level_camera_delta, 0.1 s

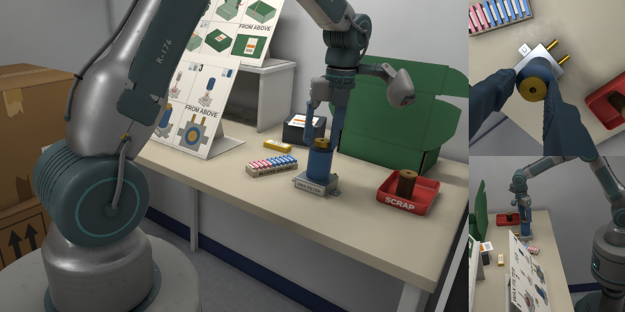R 236 309 793, -1 100 -1, 100 1 -9, 42. Camera 432, 1 41 91, 100 -3 0

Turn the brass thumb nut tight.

R499500511501437500500
